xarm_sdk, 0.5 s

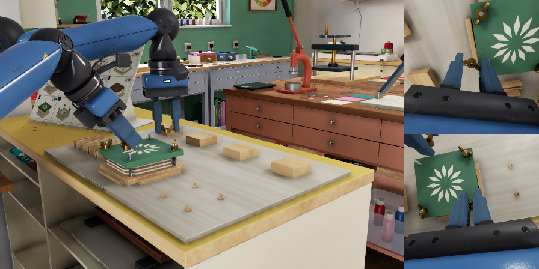R 457 -55 951, 61 -2 -80, -3 -100 1, 13. L 587 9 942, 1 0 -100, -93 37 -1, 30. Base. Camera 78 -758 1163, 60 76 -25, 78 -63 -2
right.set_servo_cartesian([457.2, -54.6, 951.0, 179.6, -37.3, -1.3])
right.set_gripper_position(116)
left.set_servo_cartesian([587.0, 8.9, 941.5, -179.6, -0.1, -111.7])
left.set_gripper_position(274)
base.move(0.0, 0.0, 0.0)

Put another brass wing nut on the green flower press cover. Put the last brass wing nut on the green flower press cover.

right.set_servo_cartesian([457.2, -52.4, 945.7, 180.1, -37.1, -0.7])
right.set_gripper_position(0)
left.set_servo_cartesian([577.7, 25.4, 944.6, -180.1, 0.0, -90.5])
left.set_gripper_position(0)
base.move(0.0, 0.1, 0.0)
